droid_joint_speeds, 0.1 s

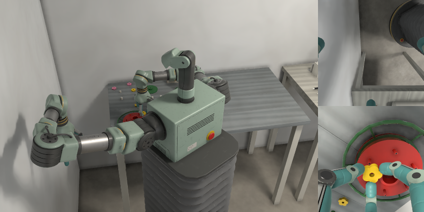R joints 69 28 -80 89 -144 109 138, 527 -138 96, 0 -1 -100, 40 91 -1, 27, tips 0 -20 147, 20 12 147, -19 11 147. L joints 5 110 -1 128 -101 98 -84, 303 422 317, 0 0 -100, 0 -100 0, 142, tips 0 82 147, 71 -41 147, -71 -41 147. Torso joints 485. Base. Camera -778 765 1352, 63 -49 -61, -63 -78 -2

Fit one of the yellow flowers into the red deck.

[-0.05, 0.01, 0.00, -0.03, -0.01, -0.05, -0.01, 0.91, 0.000, 0.000, 0.000, 0.000, 0.000, 0.000, 0.000, 0.000, 0.000, 0.00, 0.00, 0.00, 0.00, 0.00, 0.00, 0.00, 0.00, 0.000, 0.000, 0.000, 0.000, 0.000, 0.000, 0.000, 0.000, 0.000, 0.000, 0.000, 0.000, 0.00]
